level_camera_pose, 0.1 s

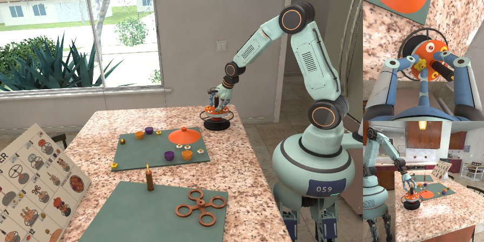R 156 546 1322, -30 90 33, 16 -29 94, 36, tips 0 -19 147, 27 16 146, -22 15 149. Base. Camera 1590, -3 42 91, 100 6 0
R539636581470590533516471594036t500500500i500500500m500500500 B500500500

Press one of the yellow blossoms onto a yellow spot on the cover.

R539637581470590533516471594021t500505498m505494498
